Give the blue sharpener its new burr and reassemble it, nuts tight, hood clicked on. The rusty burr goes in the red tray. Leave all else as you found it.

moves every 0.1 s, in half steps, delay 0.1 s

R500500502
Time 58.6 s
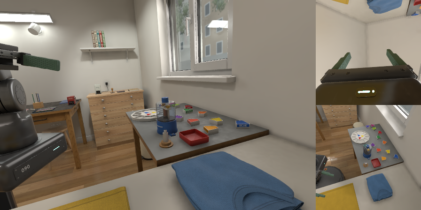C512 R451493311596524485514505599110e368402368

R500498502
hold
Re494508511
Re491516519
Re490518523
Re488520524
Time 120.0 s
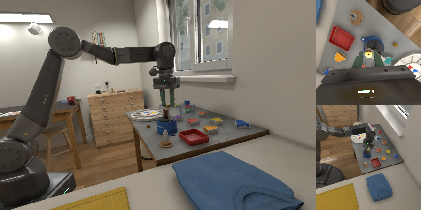C512 R508539417500600500414500552021e419468398

R498498500500500498500
hold
hold
R498498498500454500500
R498498498500408500500
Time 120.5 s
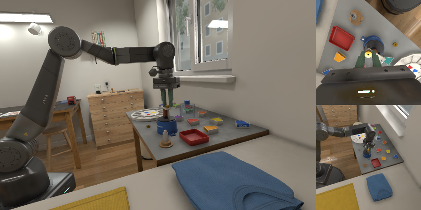C512 R508539417500600500412500548021e418468397

R498498498500392500500
R498498498500390500500
R498498498500390500500
R498498498500390498500
R498498500500390498500
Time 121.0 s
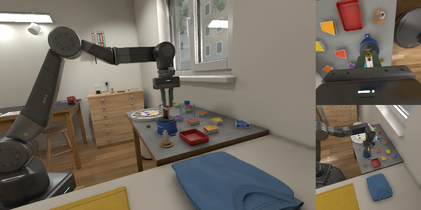C512 R508539417500600500419500441021e418468397

R498498500500390500500
R500498500500390500500
R500498498500390500500
R500498498500390498500
R500498500500390498500
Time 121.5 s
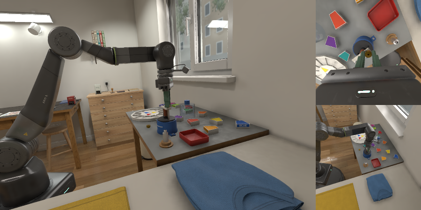C512 R508539417500600500499500400021e418468397

R500498500500390500500
R500498500500390500500
R500498500500390498500
R500498500500388498500
R500498500500388498500
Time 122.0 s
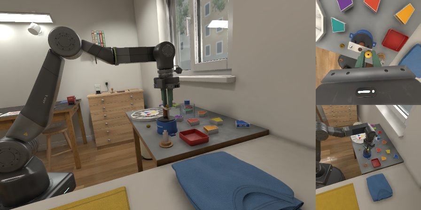C512 R508539416500600500591500458021e418468397

R500498500500390498500
R498498500500390500500
R498498500500390500500
R498498500500390500500
R498498500500390500500
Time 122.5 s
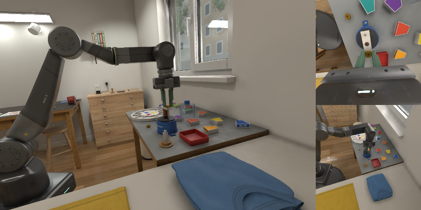C512 R508539416500600500588500548021e418468397

R498498500500390500500
R498498500500398500510
R498498500500436500500
R498498500500476500500
hold
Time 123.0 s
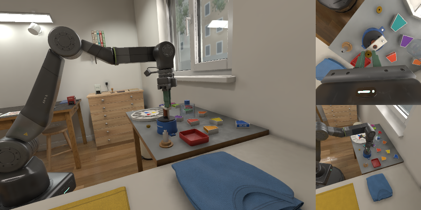C512 R508539417500600500526500596031e418468398

R498498498500508500500
R498498498500548500500
R498500498500588500500
R498500500500606500500
R498498500500610498500
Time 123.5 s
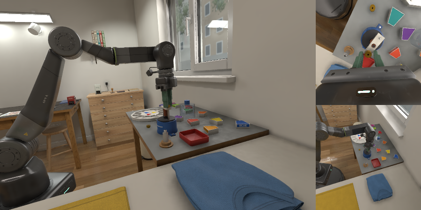C512 R508539417500600500565500576031e419468398

R498496500500610498500
R498498498502610500500
R498500498502610500500
R498498498500610500500
R496496499500610500500
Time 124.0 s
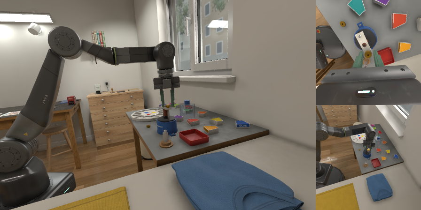C512 R508539417500600500596500473031e418468397

R498498500500610500500
R498500498500610500500
R498500498502610500500
R498498498502610500500
R498498500500610500500
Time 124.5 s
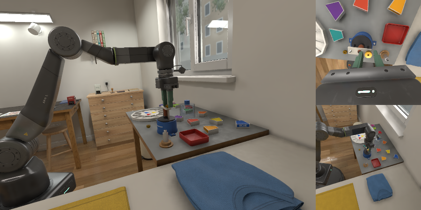C512 R508539417500600500535500406031e418468397

R498498500500610500500
R498498500500610500500
R498498498500610500500
R498498498500610500500
R498498498500610498500
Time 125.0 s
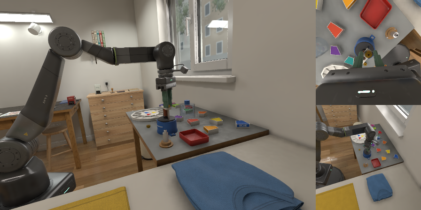C512 R508539417500600500437500422031e419468398

R498498500502610498500
R496498499502610500500
R496498497500610500500
R498498498500610500500
R498498500500602500500
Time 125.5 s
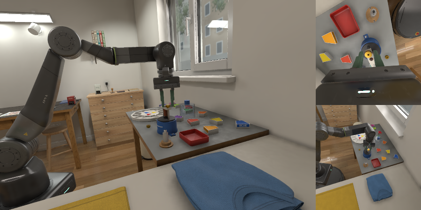C512 R508539417500600500401500515031e418468397

R498498500500564500500
R498498500500524500500
hold
R498498498500500498469
hold
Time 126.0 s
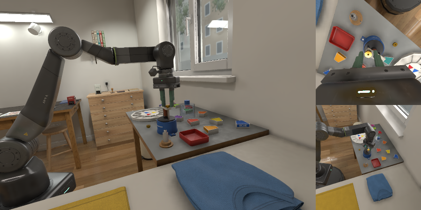C512 R508539417500600500415500552031e418468397

hold
hold
hold
hold
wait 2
R498500500500454500500
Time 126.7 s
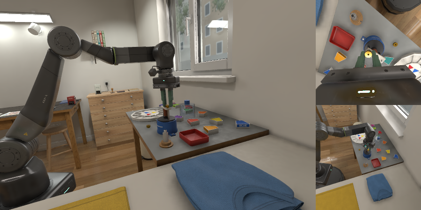C512 R508539417501600500415501552021e418468397

R498500500500406500500
R498500500500390500500
R498500500500390500500
R498500498500390500500
R498500498498390500500
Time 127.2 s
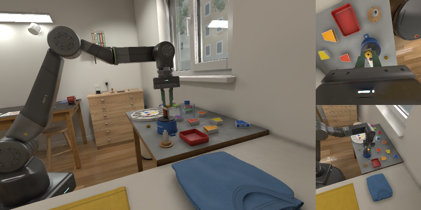C512 R508539417501600500405501469021e418468397

R498500500498390500500
R498500500500390500500
R498500500500390500500
R498500500498390500500
R498500500498390500500
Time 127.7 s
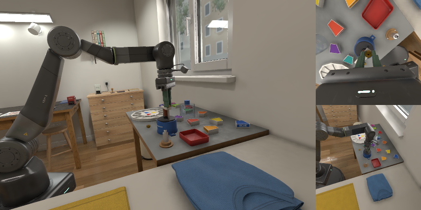C512 R508539417500600500479501402021e418468397

R498500500498390500500
R500500500500390500500
R500500500500390500500
R498500500500390500500
R498500500500390500500
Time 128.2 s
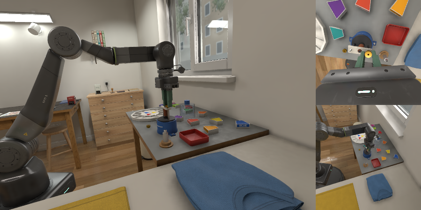C512 R508539416500600500580500440021e418468397

R498500500500390498500
R498500500500388498500
R498498500500388500500
R498498500500390498500
R498496500500390498500
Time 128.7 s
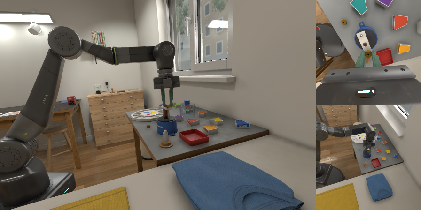C512 R508538417500600500592500539021e418468397

R498496500500390500500
R498496500500390500500
R498496500500398498500
R498496498500436498500
hold
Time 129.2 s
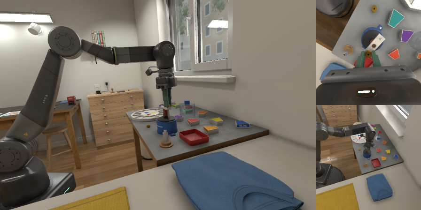C512 R508538417500600500527500596021e418468397

R498498500500496500500
R498498500
hold
R498496498500502500500
R497480495500508500500
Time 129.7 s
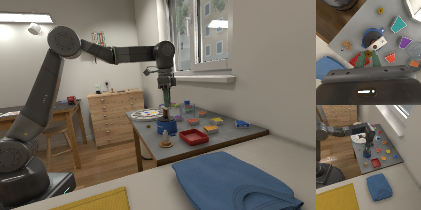C512 R508538417500600500526500597021e418468397

R491466490500516500500
R483468481500538500500
R476482474500564500500
R473494469500582500500
R473504469500592500500
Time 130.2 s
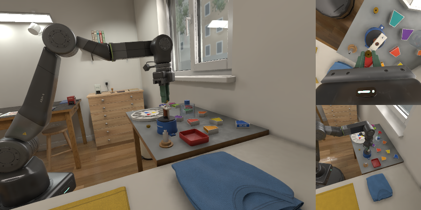C512 R505532412500600500559500581021e413464394

R475512470500598500500
R474518471500598500500
R476522474500598500500
R480524476500598500500
R481526479500600500500
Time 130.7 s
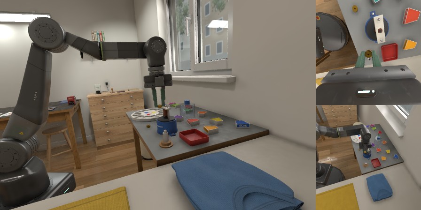C512 R498537405500600500600500502021e408461391

R483530479500600500500
R485532481500598500500
R484534485500598500500
R486534488500598500500
R489536490500598500500
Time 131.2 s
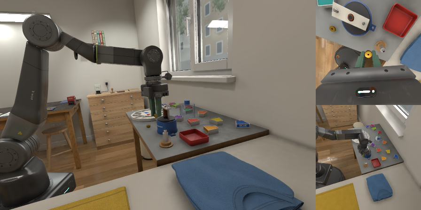C512 R494546400500600500561500421021e407460389

R491536490500598500500
R491538490500598498500
R493538493500594498500
R495538495500584500500
R496538497502560500500
